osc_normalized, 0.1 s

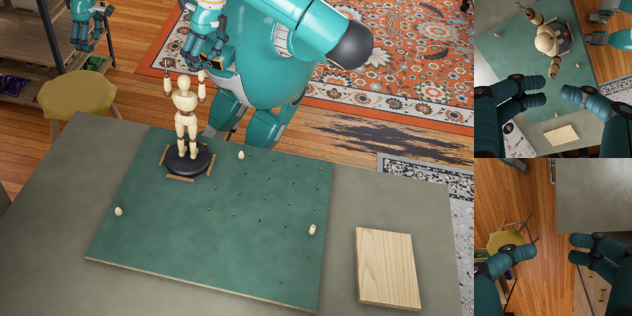R 423 -198 256, 1 0 -100, 86 51 1, 35, tips 0 -27 129, 12 26 131, -12 25 131. L 360 178 367, 8 -4 -100, -99 -6 -8, 16, tips 0 17 130, 12 -16 131, -12 -15 130. Base. Camera 940 777 990, -51 -42 -75, -68 73 5

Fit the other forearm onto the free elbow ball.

[0.000, 0.000, 0.000, 0.000, 0.000, 0.000, 0.44, 0.000, 0.000, 0.000, 0.000, 0.000, 0.000, 0.000, 0.000, 0.000, -0.014, 0.133, -0.054, -0.007, 0.019, 0.089, 0.74, 0.000, 0.000, 0.000, 0.000, 0.000, 0.000, 0.000, 0.000, 0.000, 0.000, 0.000, 0.000]
